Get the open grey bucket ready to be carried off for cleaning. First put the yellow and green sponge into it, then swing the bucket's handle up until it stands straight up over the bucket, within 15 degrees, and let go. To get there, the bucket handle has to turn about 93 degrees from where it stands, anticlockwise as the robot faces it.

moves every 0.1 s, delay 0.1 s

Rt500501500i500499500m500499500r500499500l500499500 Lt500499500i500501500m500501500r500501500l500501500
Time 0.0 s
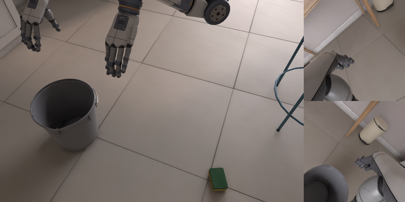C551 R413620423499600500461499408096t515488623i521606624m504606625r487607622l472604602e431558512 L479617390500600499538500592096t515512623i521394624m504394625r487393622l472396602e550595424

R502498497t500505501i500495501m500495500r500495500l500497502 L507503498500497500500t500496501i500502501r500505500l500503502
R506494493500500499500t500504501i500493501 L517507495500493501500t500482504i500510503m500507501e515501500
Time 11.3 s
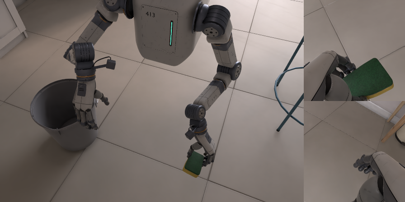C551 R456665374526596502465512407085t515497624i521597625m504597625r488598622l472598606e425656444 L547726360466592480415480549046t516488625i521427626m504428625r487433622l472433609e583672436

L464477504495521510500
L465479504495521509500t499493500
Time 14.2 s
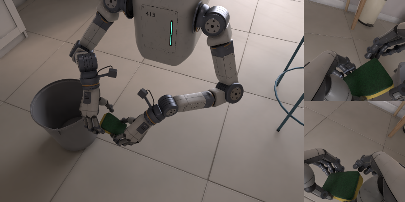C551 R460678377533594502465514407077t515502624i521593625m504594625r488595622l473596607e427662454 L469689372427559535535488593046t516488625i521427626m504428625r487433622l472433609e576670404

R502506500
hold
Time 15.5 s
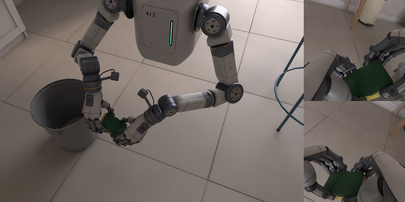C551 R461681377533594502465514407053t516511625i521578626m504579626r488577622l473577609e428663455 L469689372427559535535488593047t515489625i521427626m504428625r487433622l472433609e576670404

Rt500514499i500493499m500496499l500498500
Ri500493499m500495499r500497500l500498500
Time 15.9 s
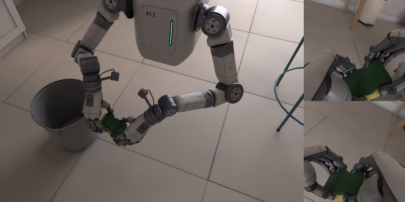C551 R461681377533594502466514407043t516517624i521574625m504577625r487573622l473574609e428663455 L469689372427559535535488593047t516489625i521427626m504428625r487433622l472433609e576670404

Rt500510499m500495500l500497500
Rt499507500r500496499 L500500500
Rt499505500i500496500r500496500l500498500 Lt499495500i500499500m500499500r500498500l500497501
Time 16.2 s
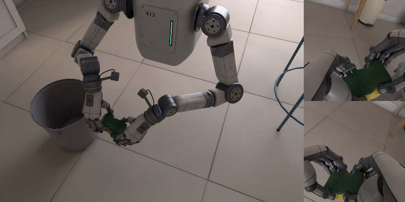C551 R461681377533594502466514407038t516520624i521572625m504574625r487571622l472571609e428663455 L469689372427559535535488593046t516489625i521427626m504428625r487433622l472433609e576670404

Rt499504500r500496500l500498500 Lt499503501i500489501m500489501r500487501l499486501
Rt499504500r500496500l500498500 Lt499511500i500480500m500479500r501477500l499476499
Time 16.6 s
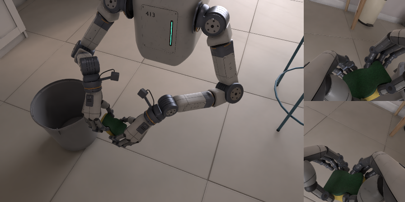C551 R461681377533594502465514407041t516517625i521571625m504573625r487569622l472569609e428663455 L469689372427559535535488593069t515497625i521412627m504413626r487415623l471413610e576670404

Li500495499r500491499l501493497
Rl500499500 Lt500501500
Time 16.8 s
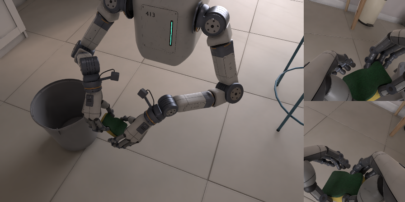C551 R461681377533594502466514407042t516515625i521571626m504573626r487567622l472568609e428663455 L469689372427559535535488593084t515504624i521404625m504405625r488406622l472405607e576670404

Rr500497500
Rt500506499l500499500
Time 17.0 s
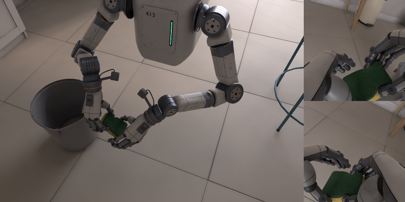C551 R461681377533594502466514407042t516515625i521571626m504573626r488567622l472567609e428663455 L469689372427559535535488593084t515503624i521404625m504404625r488403622l472403606e576670404

hold
hold
R499500501t499506499 L501499500
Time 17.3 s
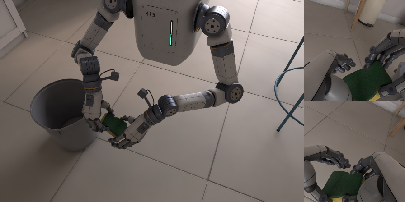C551 R461681377533594502466514407042t516514625i521571626m504573626r487567622l472567609e428663455 L469689372427559535535488593084t515503624i521404625m504404625r488403622l472403606e576670404

R495498503 L506496498
R489496505500501500500 L513492495
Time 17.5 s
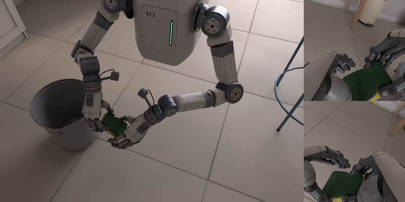C551 R460681377533594502465514407043t516514625i521571626m504573626r487567622l472567609e428663455 L469689372427559535535488593084t515503624i521404625m504404625r488403622l472403606e576670404

R480494509500502501500 L522489493
R472492513500502502500 L528488491
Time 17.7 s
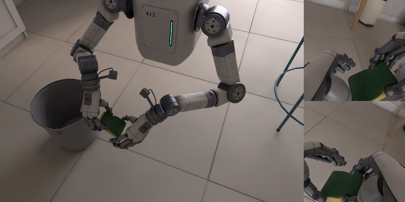C551 R457680378533594502465514408043t515514625i521571626m504573626r487567622l472567609e426661458 L473687371427559535535488593084t515503624i521404625m504404625r488403622l472403606e581667403

R465489517500503503500 L531489489
R460488520500504503500 L531491489
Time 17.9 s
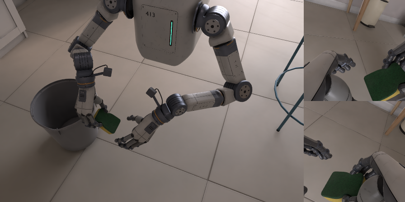C551 R452678381532595501463514408043t515514625i521571626m504573626r487567622l472567609e424660460 L478685369427559535535488593084t515503624i521404625m504404625r488403622l472403606e584665402

R458489521500505503500 L527494490
R458491522500505504500 L523496492
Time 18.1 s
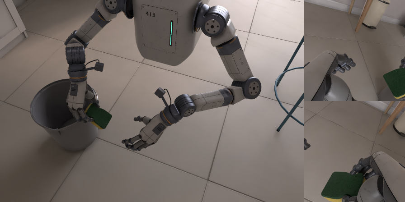C551 R444676385530596500460513409043t515514625i521571626m504573626r487567622l472567609e420656466 L485683367427559535535488593084t515503624i521404625m504404625r488403622l472403606e591661401

R457494523501505504500 L518497494
R458496523501505504500 L512498495
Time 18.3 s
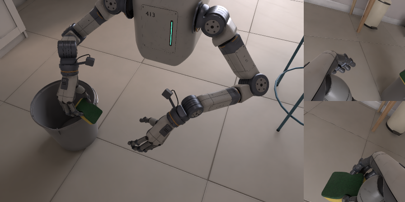C551 R434673390527596499456511411043t515514625i521571626m504573626r487567622l472567609e417652473 L490682365427559535535488593084t515503624i521404625m504404625r488403622l472403606e595657401

R458500523500504504500e500487531 L506499497
R458503523500504504500e505493529
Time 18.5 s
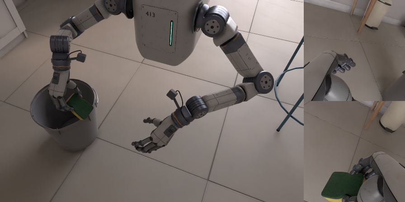C551 R425673395524597499453510413043t515514625i521571626m504573626r487567622l472567609e416647481 L493681364427559535535488593084t515503624i521404625m504404625r488403622l472403606e598655400

R463506520
R469506516500502502500 L500500500
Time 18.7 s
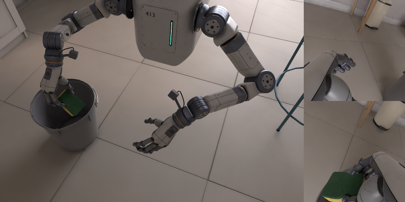C551 R416673400521598498450509414043t515514625i521571626m504573626r487567622l472567609e417646487 L493681364427559535535488593084t515503624i521404625m504404625r488403622l472403606e598654400

R476506513
R484505509
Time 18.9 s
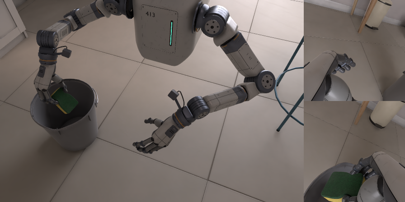C551 R409675404520598497449508415043t515514625i521571626m504573626r487567622l472567609e418646491 L493681364427559535535488593084t515503624i521404625m504404625r488403622l472403606e598654400

R491503504
R497501501
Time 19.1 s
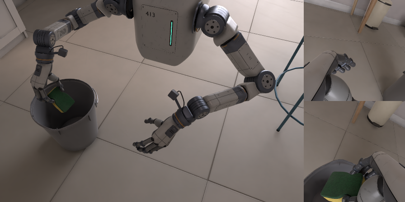C551 R405676406520598497448508415043t515514625i521571626m504573626r487567622l472567609e419646492 L493681364427559535535488593084t515503624i521404625m504404625r488403622l472403606e598654400

hold
hold
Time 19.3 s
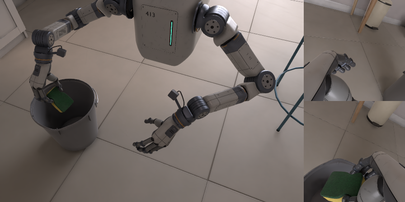C551 R404676406520598497448508415043t515514625i521571626m504573626r487567622l472567609e419646492 L493681364427559535535488593084t515503624i521404625m504404625r488403622l472403606e598654400

R501511500501500499500
R501523500502500499500
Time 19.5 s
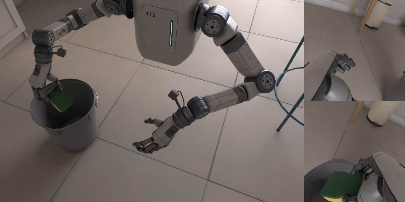C551 R404678406520598498448509415043t515514625i521571626m504573626r487567622l472567609e420646492 L493681364427559535535488593084t515503624i521404625m504404625r488403622l472403606e598654400

R501536500503500498500
R501543500504500497500
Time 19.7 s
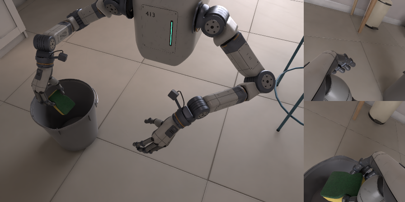C551 R404683406521598499449510415043t515514625i521571626m504573626r487567622l472567609e420647492 L493681364427559535535488593084t515503624i521404625m504404625r488403622l472403606e598654400

R500546500504500497500
R500546500504500497500
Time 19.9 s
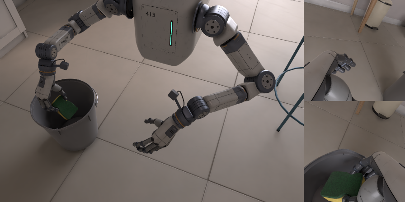C551 R405693406524597503449515415043t515514625i521571626m504573626r487567622l472567609e421649492 L493681364427559535535488593084t515503624i521404625m504404625r488403622l472403606e598654400

R500547500504500498500
R500547499503500499500
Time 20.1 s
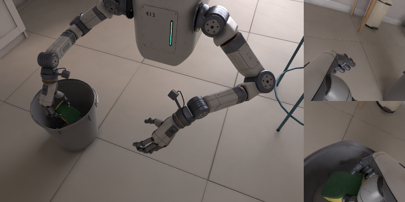C551 R405703406526596506450519416043t515514625i521571626m504573626r487567622l472567609e423652490 L493681364427559535535488593084t515503624i521404625m504404625r488403622l472403606e598654400

R500548500
R500547500500500500500
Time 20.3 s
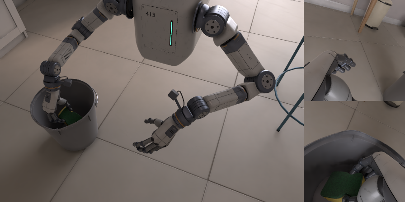C551 R405716406527596508450521416043t515514625i521571626m504573626r487567622l472567609e426657487 L493681364427559535535488593084t515503624i521404625m504404625r488403622l472403606e598654400

R501547500
R501546500
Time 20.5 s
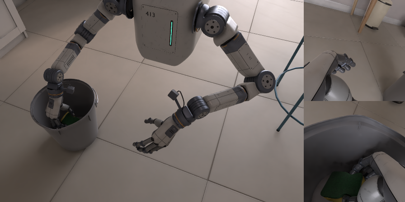C551 R405723406527596508450521416043t515514625i521571626m504573626r487567622l472567609e427659485 L493681364427559535535488593084t515503624i521404625m504404625r488403622l472403606e598654400

R500541501
R500534500
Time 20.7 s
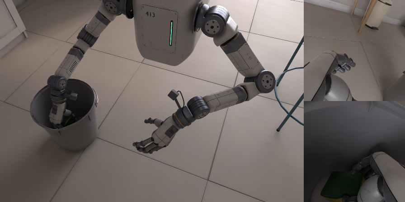C551 R405733406527596508450521416043t515514625i521571626m504573626r487567622l472567609e430662483 L493681364427559535535488593084t515503624i521404625m504404625r488403622l472403606e598654400

R500526500
R500518500
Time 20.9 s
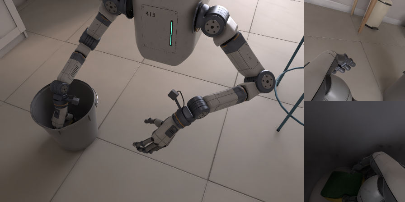C551 R405740406527596508450521416043t515514625i521571626m504573626r487567622l472567609e431664480 L493681364427559535535488593084t515503624i521404625m504404625r488403622l472403606e598654400

R500509500
R500503500
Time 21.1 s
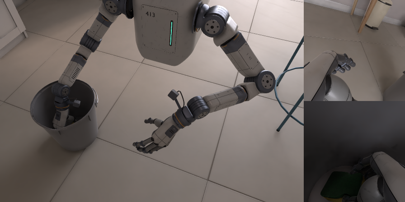C551 R405744406527596508450521416043t515514625i521571626m504573626r487567622l472567609e432665478 L493681364427559535535488593084t515503624i521404625m504404625r488403622l472403606e598654400

hold
R500500501
Rt500506500i499498500
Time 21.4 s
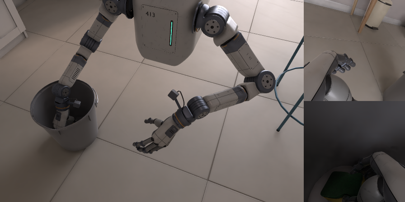C551 R405744406527596508450521416043t515514625i521571626m504573626r487567622l472567609e433666477 L493681364427559535535488593084t515503624i521404625m504404625r488403622l472403606e598654400

Rt500502500i500503500m500503500r500505500l500506501
Rt500494500i500513500m500512500r500512501l499517501
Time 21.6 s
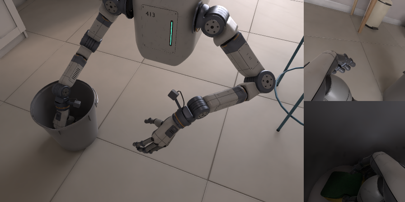C551 R405744407527596508450521416043t515514625i521572626m504573626r487567622l472567609e433665478 L493681364427559535535488593084t515503624i521404625m504404625r488403622l472403606e598654400

Rt500490500i500518500m500516500r500523499l500524499
Rt499490499i500516499m500515499r501520499l500517498
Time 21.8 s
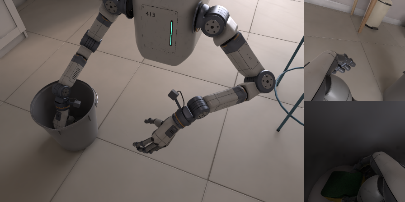C551 R405744407527596508450521416051t516511625i521577626m504578626r487573623l472574611e433665478 L493681364427559535535488593084t515503624i521404625m504404625r488403622l472403606e598654400

Rr501515498l502508498
Ri500503500r500505499l501503499
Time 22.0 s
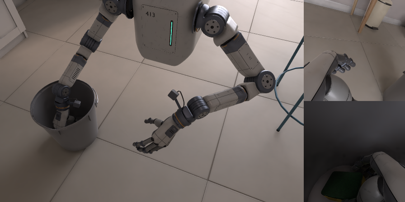C551 R405744407527596508450521416069t515504625i521589626m504588626r487588622l472590609e433665478 L493681364427559535535488593084t515503624i521404625m504404625r488403622l472403606e598654400

Rt500499500m500501500
Ri500499500
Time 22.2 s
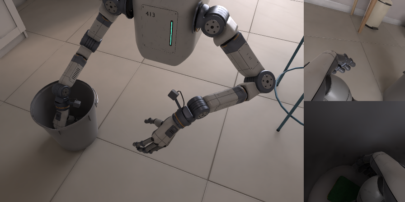C551 R405744407527596508450521416076t515502624i521593625m504592625r488593621l473591609e433665478 L493681364427559535535488593084t515503624i521404625m504404625r488403622l472403606e598654400

Rm500499500
Rt500501500l500501500
hold
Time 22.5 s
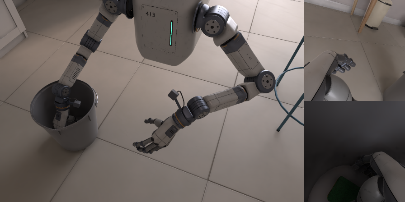C551 R405744407527596508450521416075t515502624i521592625m504592625r487593621l473593608e433665478 L493681364427559535535488593084t515503624i521404625m504404625r488403622l472403606e598654400

hold
R500488499
R500473499
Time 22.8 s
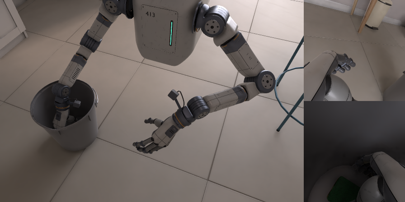C551 R405742406527596508450521416074t515502624i521592625m504592625r487593621l473592608e432665478 L493681364427559535535488593084t515503624i521404625m504404625r488403622l472403606e598654400

R500459499
R500451500
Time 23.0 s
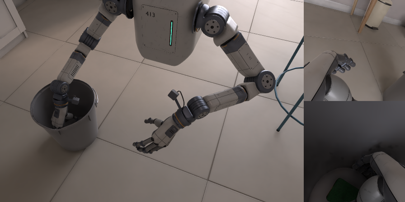C551 R405736406527596508450521416074t515502624i521592625m504592625r487593621l473592608e431664480 L493681364427559535535488593084t515503624i521404625m504404625r488403622l472403606e598654400

R500446500
R500445500
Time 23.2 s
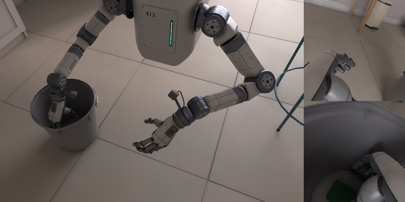C551 R405725406526596508450520416074t515502624i521592625m504592625r487593621l473592608e429661484 L493681364427559535535488593084t515503624i521404625m504404625r488403622l472403606e598654400

R500446501499500498500
R499446504498501497500
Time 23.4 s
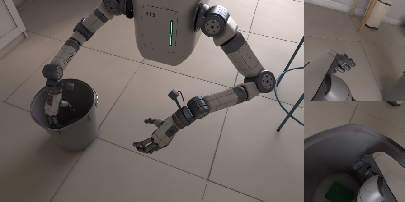C551 R405713406526596507450520416074t515502624i521592625m504592625r487593621l473592608e426657487 L493681364427559535535488593084t515503624i521404625m504404625r488403622l472403606e598654400

R499450515495504494500e497484522
R500455527492507490500e511490532
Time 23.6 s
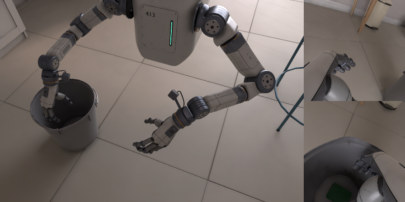C551 R405698409530595503448519417074t515502624i521592625m504592625r487593621l473592608e423651493 L493681364427559535535488593084t515503624i521404625m504404625r488403622l472403606e598654400

R503463537490509488500e526498538
R504470544488510487500
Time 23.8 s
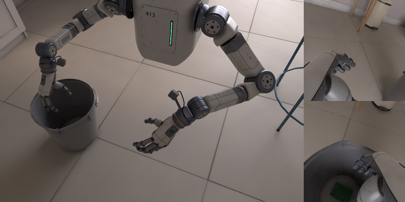C551 R405692414536593496445517418074t515502624i521592625m504592625r487593621l473592608e425650497 L493681364427559535535488593084t515503624i521404625m504404625r488403622l472403606e598654400

R505476551487512486500
R506482555486512485500
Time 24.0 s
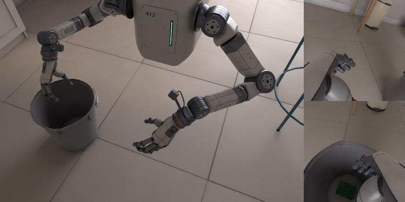C551 R407685424543589484440515421074t515502624i521592625m504592625r487593621l473592608e433651505 L493681364427559535535488593084t515503624i521404625m504404625r488403622l472403606e598654400

R507489556485512485500
R507495556485513485500
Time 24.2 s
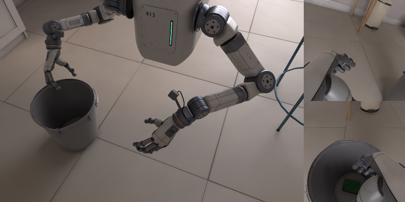C551 R409681438552579467433513427074t515502624i521592625m504592625r487593621l473592608e451653514 L493681364427559535535488593084t515503624i521404625m504404625r488403622l472403606e598654400

R509502557485513484500
R510508556486512484500
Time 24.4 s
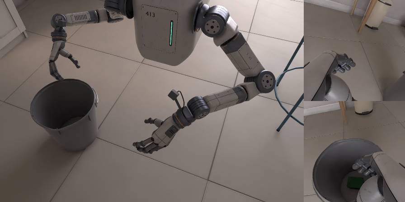C551 R411681450556568453428513432074t515502624i521592625m504592625r487593621l473592608e462654516 L493681364427559535535488593084t515503624i521404625m504404625r488403622l472403606e598654400

R510518553486512485500
R509528548486511486500
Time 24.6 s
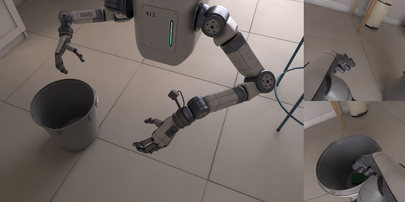C551 R413682458558560445425514436074t515502624i521592625m504592625r487593621l473592608e466654517 L493681364427559535535488593084t515503624i521404625m504404625r488403622l472403606e598654400

R508540537487510487500
R508547525489509489500
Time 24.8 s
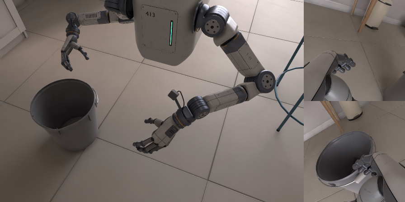C551 R415688468558547434421515441074t515502624i521592625m504592625r487593621l473592608e471655516 L493681364427559535535488593084t515503624i521404625m504404625r488403622l472403606e598654400

R506547511492508491500
R504541500495506493500
